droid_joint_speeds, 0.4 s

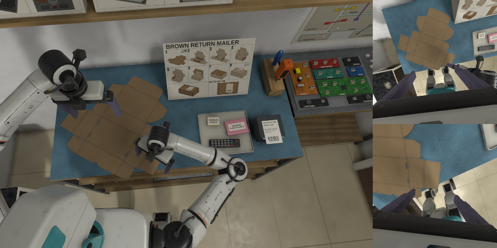R joints 66 44 -55 124 -85 105 -70, 336 -137 133, -12 19 -97, -54 -83 -9, 128. L joints 146 -2 -123 55 -28 102 -134, 441 10 420, 0 0 -100, 0 -100 0, 128. Torso joints 375. Base. Camera 122 -264 1141, 35 -2 -94, -3 -100 1

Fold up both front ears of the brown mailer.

[0.33, -0.47, -0.56, 0.11, -0.21, -0.03, 0.53, 0.00, 0.00, 0.01, 0.00, 0.02, 0.00, -0.02, 0.01, 0.00, 0.005, 0.000, 0.000, 0.000]
